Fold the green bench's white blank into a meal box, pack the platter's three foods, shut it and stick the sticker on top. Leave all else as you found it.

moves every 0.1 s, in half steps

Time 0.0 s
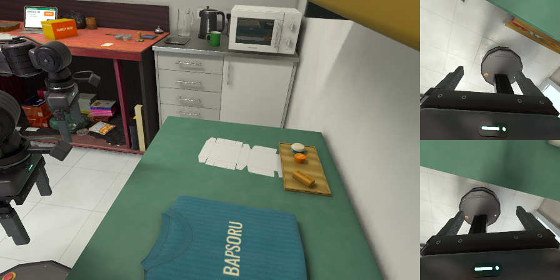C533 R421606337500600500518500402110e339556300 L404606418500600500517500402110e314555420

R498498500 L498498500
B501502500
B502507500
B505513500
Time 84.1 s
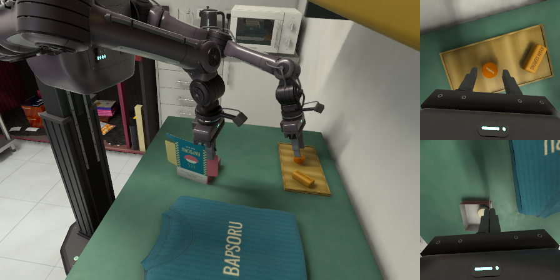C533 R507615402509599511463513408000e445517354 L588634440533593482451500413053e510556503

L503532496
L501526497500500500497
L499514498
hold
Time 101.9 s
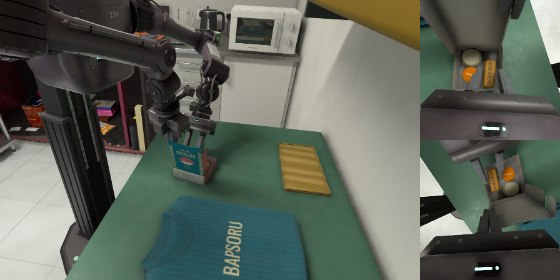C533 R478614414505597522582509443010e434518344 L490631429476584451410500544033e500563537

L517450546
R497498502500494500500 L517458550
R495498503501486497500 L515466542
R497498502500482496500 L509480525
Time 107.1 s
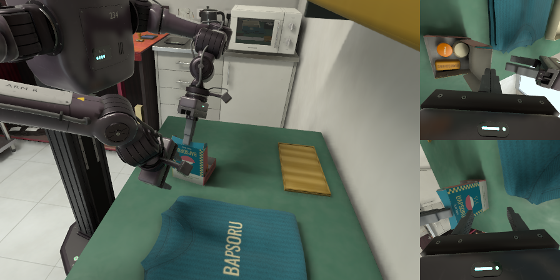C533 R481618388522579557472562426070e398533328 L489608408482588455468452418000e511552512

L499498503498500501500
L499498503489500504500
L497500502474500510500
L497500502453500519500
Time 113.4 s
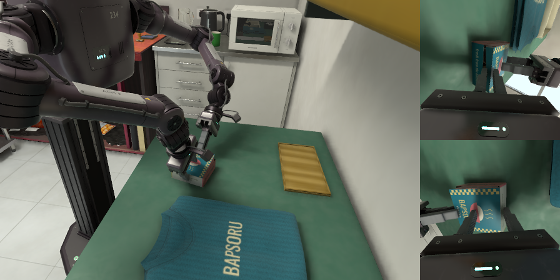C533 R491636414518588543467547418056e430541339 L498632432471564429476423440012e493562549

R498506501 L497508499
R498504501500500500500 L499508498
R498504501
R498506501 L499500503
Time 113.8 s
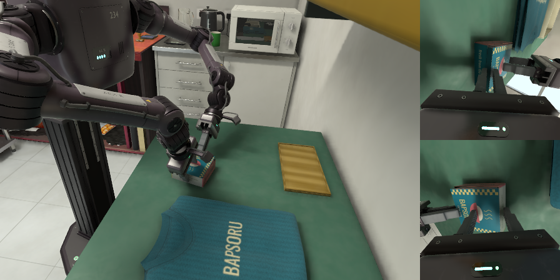C533 R491637414517589543467547418056e430541339 L498634432471564429476423441012e493563548

R499508503 L501494511
R498506501 L505490518
R498504501 L509486525
R498506501 L509484529502500499503
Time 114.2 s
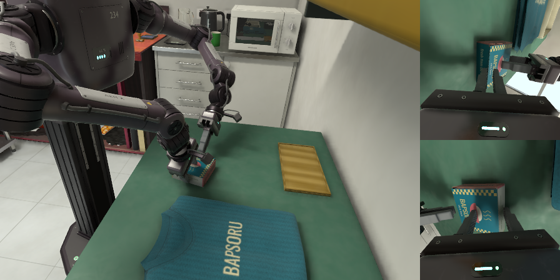C533 R492639414517588544467547418056e430542339 L500632436472564429476423441012e492561551

L509482520513500495500
R497498499 L510480510525500491496
R493480492e495484496 L509478504528500489500
R493456483497498499492e491468491 L509478504528500489495
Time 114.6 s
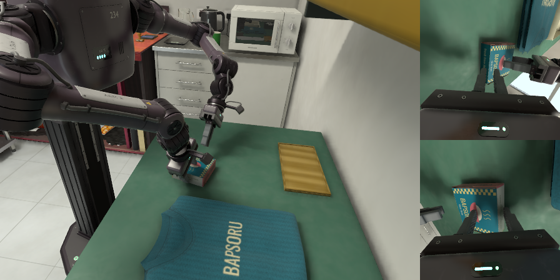C533 R491638414517588544467547418056e430541339 L503628439476575439472434430015e494557550

R499438466486488492500e490452490 L507478505530500488500
R508432452475478484484 L508478507530500488485
R513440449470474483500 L510476506528500489500
R512456456471476484500 L509480504526500490500
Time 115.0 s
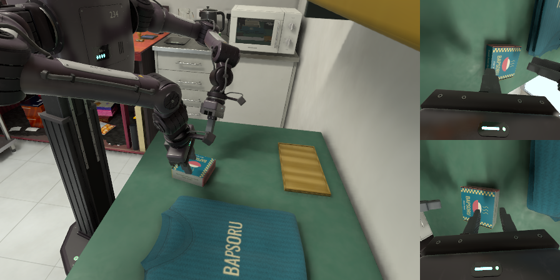C533 R492625406520592534480538410040e427530337 L504624440482587455468451419000e501555542

R507474475483486491500 L506486503517500493500
R502492492494496497500
hold
hold
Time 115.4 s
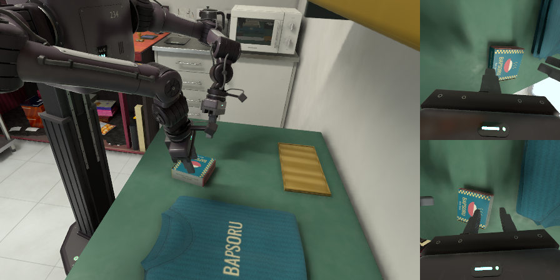C533 R494621401523594526491528405040e427527337 L506622440486592464466461414000e503554538

hold
hold
B499498503
R498498501 B498493513
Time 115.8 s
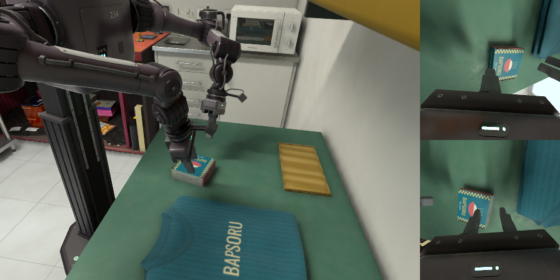C533 R494621401523594526491528405040e427527337 L506622441486592463466461414000e503554538

B495485527
B493477541
L494498496502500499500 B491471552
B490466560
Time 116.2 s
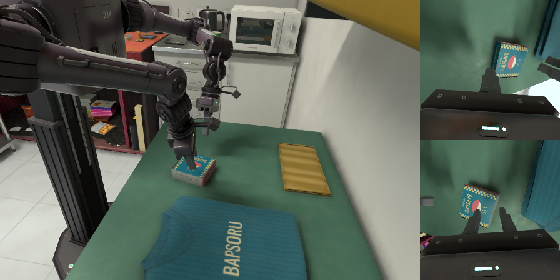C533 R494621405520594528500528404040e435527334 L502622445489592462474461412000e487554542

B489462567
B489459572
B489459572
B489461570
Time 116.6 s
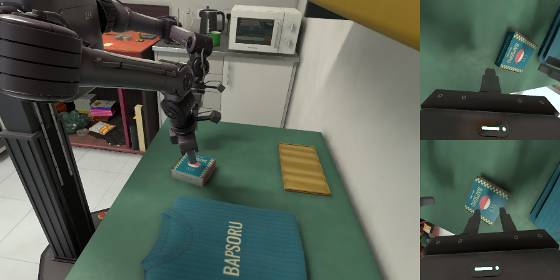C533 R493621413513594532522528407040e450527330 L491622454498592461496461408000e457554545

B490464566
B491468558
B492473548
B494480536
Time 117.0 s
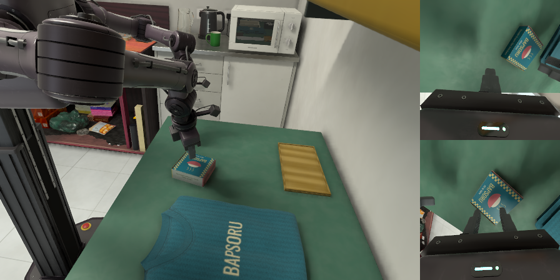C533 R491621418508594534537528412040e464527330 L482622458505592462511461408000e431554542

B496488522
B498495509
hold
hold
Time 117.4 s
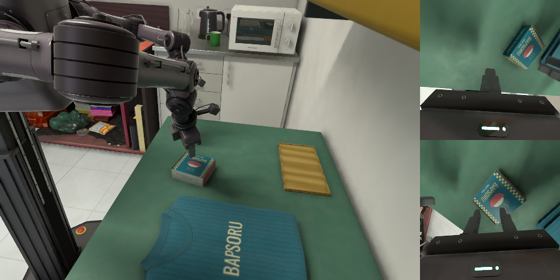C533 R490621420506594534542528414040e467527330 L479622459507592462516461409000e426554541

hold
hold
hold
hold
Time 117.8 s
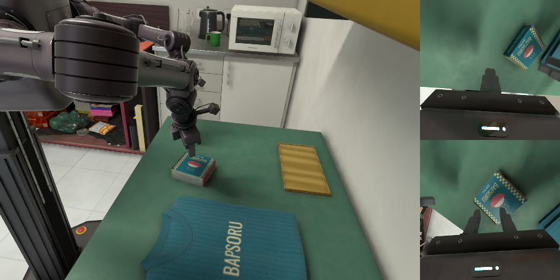C533 R490621420506594534542528414040e467527330 L479622459507592462516461409000e426554541

R498494498
R496474494
R495452484500498498497
R510446450494494490500
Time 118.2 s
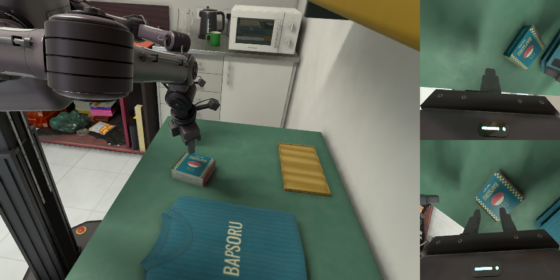C533 R490616418506594534543528414040e465525327 L479622459507592462516461409000e426554541

R528452417489488479500 L500498494500502500500
R543468394487484473500e449480442 L513502473504514500500
R553486382483482469493e445490441 L526504447506526498500
R560494377481480467500e439504441 L539506430508534498500e587486430
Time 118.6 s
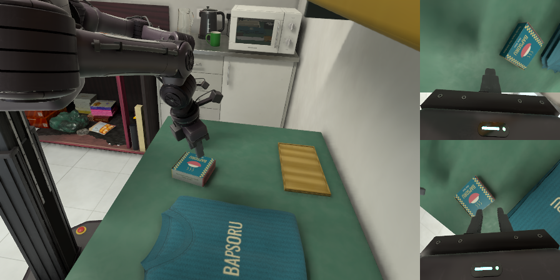C533 R497608400519594528554514417031e453521314 L481622456504593463510463408000e433555535

R560494377482478465496e433514441 L543508424508540500500e596464416
R558492378482480465500e430520445 L544506422510542498500e592448404
R555494380479480467497 L541506424510540498500e581444394
R553498380477480467500e432540459 L539504434508536498500e563458395
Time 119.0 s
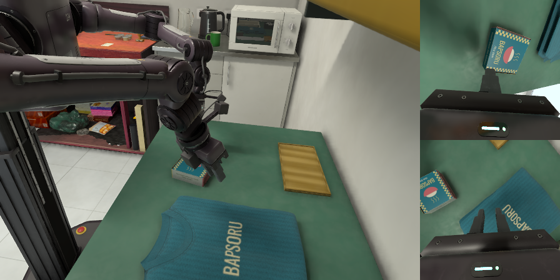C533 R512608370541589518568484428023e437525302 L492624437493595471478470407000e453545515

R555500382477482467500 L532504445506530498500e544476406
R553506380475484469500 L517502469504518498500
R553506382473484471497 L504498492
R551510384471486471500
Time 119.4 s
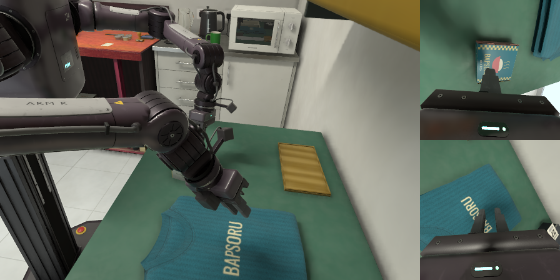C533 R525609343559580510569456443020e423533295 L498625429490596475464473411000e459541502

R551514384471488471500
R551520382471490473500
R549524382469490475500
R549526384467490474500
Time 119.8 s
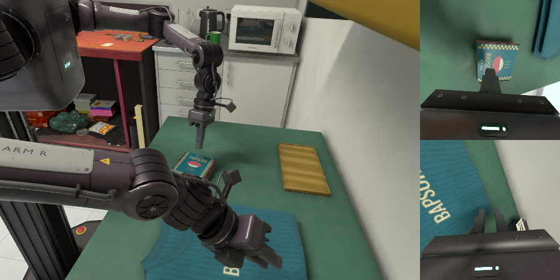C533 R536614316573568498562432461020e419536294 L497625429490596475464473411000e459541502

R551524386467490472500
R549524388469490473500e543514514
R549522392469492475500e555524518 Le502504494
R542520406473492479500e557532523
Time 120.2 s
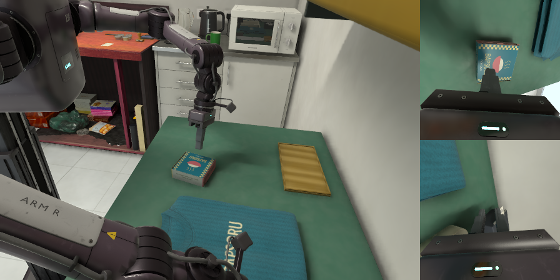C533 R547620290585551489549414483020e426538296 L497625429490596475464473411000e459542502

R533516425479494481500
R518508463489496487500
R506500496496498496500
hold
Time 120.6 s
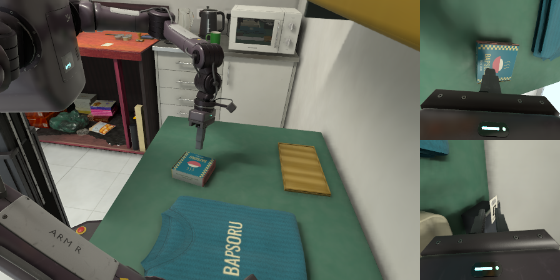C533 R552622279590542487542409494020e432543299 L497625429490596475464473411000e459542503

hold
hold
hold
R500498504 L498500502
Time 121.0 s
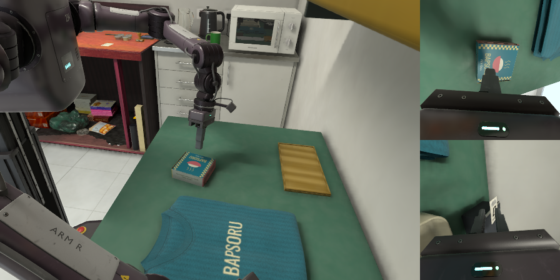C533 R552622279590542487542409494020e433543299 L497625429490596475464473411000e459542503

R498498506 L498500506
R498496506
hold
hold
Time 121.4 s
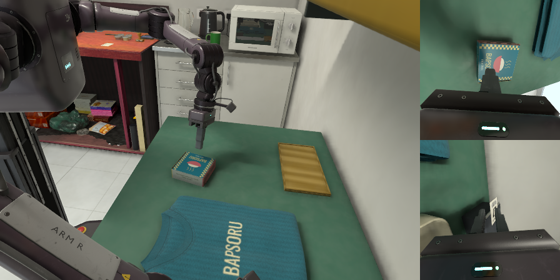C533 R552622280590542487542409494020e433543299 L497625429490596475464473411000e458542503

hold
R514504501
R530510497498502498500
R534512496
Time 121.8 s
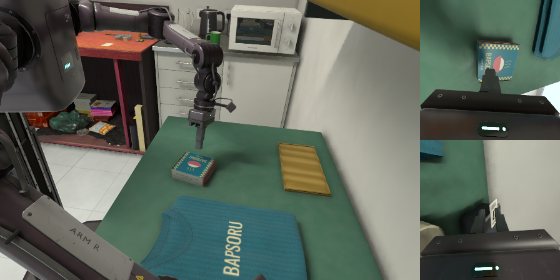C533 R557624279590542486541409494020e437545301 L497625429490596475464473411000e458542503

R532510495498502500500
R528506497
R520502497498500500480
R510500498
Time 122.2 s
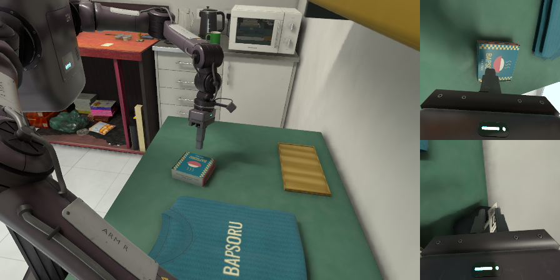C533 R563626278590542485541409495020e443549306 L497625429490596475464473411000e458542503

hold
hold
hold
hold
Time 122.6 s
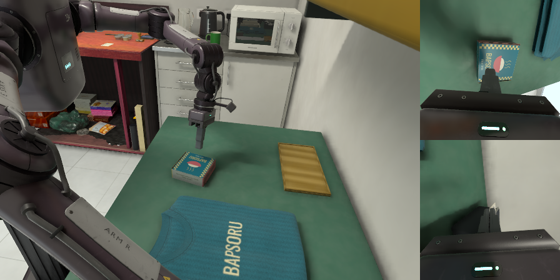C533 R563626278590541485541409495000e444549307 L497625429490596475464473411000e458542503

R494500502
R486488503
R478474505
R474462505
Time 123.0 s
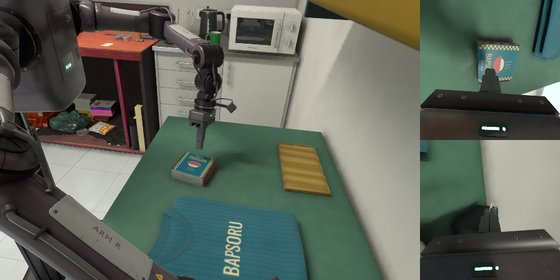C533 R561623278590542485541409495000e441547304 L498625429490596475464473411000e458542503

R474462509
R469464527500494500500
R462466550500488500500
R454472580500480502500
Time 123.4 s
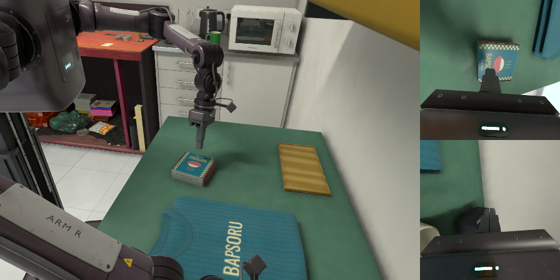C533 R553616286590542490542409497000e431541298 L498625429490596475464473411000e458542503

R449478604500474502500
R447482614500472502500
R447486614500470502500
R447486614498470502500
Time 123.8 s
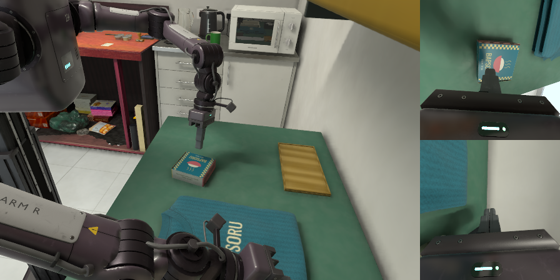C533 R544612307590543507543410506000e419538294 L497625429490596475464473411000e458542503

R445488616498470502500
R445490616500468502500
R443492614500468502500
R441498611500468502500
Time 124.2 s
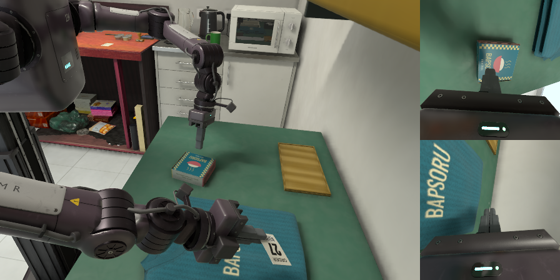C533 R530611335584545530541411518000e412537293 L497625429490596475464473411000e458542503

R441500613500468502500
R441504613500468502500
R439508613500468502500
R437514611500468502500
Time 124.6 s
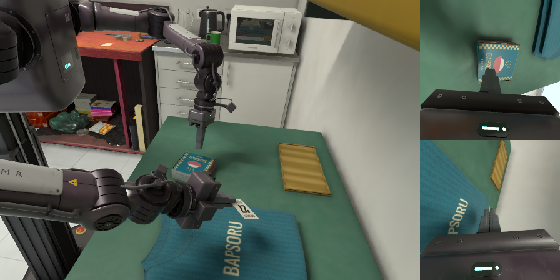C533 R517612360574546549537411528000e412537293 L497625429490596475464473411000e458542503

R437516609500466502500
R435518609498466502500
R435520607498466502500e544510508
R435522605500466502500e554510510
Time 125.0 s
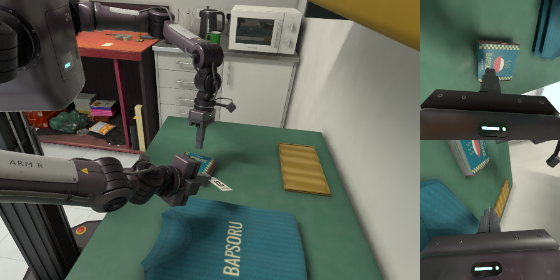C533 R503617384558548565530412537000e418538294 L497625429490596475464473411000e459542503

R435524605500468502500e557514517
R433526605498468502500
R433524603498468504500
R440520593500470502500
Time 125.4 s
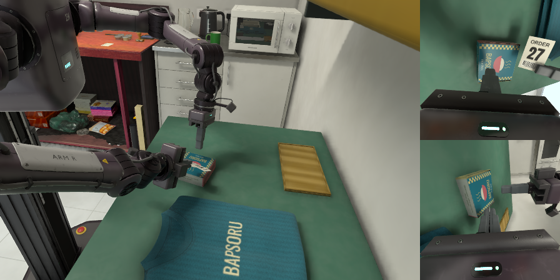C533 R489622407540549577522413544000e431542298 L497625429490596475464473411000e459542503

R451518576500474502500
R470510543
R489500514500496500500
L496498500
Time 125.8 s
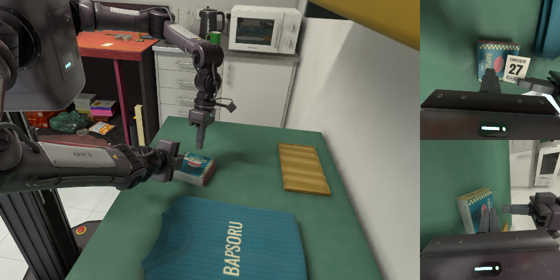C533 R484624414532550581518413546000e437545302 L497625429490596475464473411000e459542503

R498498500
R500500502 L496500500
R503506512 L494510492
R507512524 L491522482
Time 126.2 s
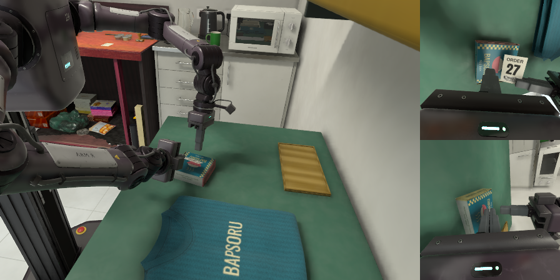C533 R485625416532550581518413546000e438546303 L497627428490596475464473411000e459542502

R507516528 L487528477
R507516526 L489528479
R507516526498500500500 L491524486
R507514524e531508523 L494520494
